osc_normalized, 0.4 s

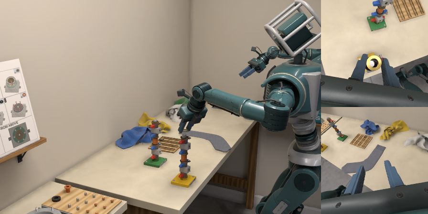R 358 -331 1147, 63 53 -57, 64 -76 -1, 43. L 393 406 1059, 44 -25 -86, -49 -87 0, 31. Base. Camera -209 1794 1605, 44 -85 -29, -89 -46 0

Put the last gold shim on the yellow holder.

[0.000, 0.000, 0.000, 0.000, 0.000, 0.000, 0.22, -0.016, 0.028, -0.010, 0.000, 0.000, 0.000, 0.49, 0.000, 0.000, 0.000]
